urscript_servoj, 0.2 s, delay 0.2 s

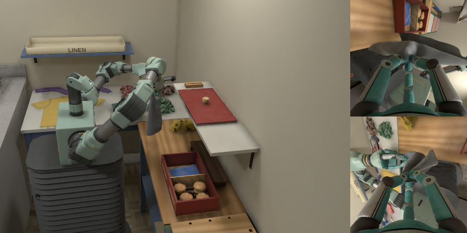R joints 142 24 -102 89 -55 80 -19, 415 34 405, 8 57 -82, -48 -70 -54, 0, tips 0 -4 147, 8 2 148, -7 6 148. L joints 120 64 -98 114 -55 67 -29, 415 147 276, 7 -82 -57, 53 -45 72, 1, tips 0 9 147, 7 -5 148, -8 -4 148. Torso joints 208. Base. Camera 127 -1540 1156, 22 85 -49, 97 -22 4
servoj([2.4854, 0.4134, -1.7871, 1.5505, -0.9562, 1.3900, -0.3336]) # right
rq_move(255) # right
set_thumb([0.000, -0.004, 0.147]) # right
set_index([0.008, 0.002, 0.148]) # right
set_middle([-0.007, 0.006, 0.148]) # right
servoj([2.0985, 1.1183, -1.7094, 1.9915, -0.9611, 1.1615, -0.5122]) # left
rq_move(253) # left
set_thumb([0.000, 0.009, 0.147]) # left
set_index([0.007, -0.005, 0.148]) # left
set_middle([-0.008, -0.004, 0.148]) # left
set_torso([0.208])
set_base([0.000, 0.000, 0.0000])

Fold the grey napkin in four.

rq_move(197) # right
set_thumb([0.000, 0.020, 0.132]) # right
set_index([-0.023, -0.013, 0.123]) # right
set_middle([0.023, -0.013, 0.124]) # right
rq_move(216) # left
set_thumb([0.000, 0.025, 0.147]) # left
set_index([0.022, -0.013, 0.147]) # left
set_middle([-0.022, -0.012, 0.147]) # left
set_base([0.000, 0.000, -0.0004])
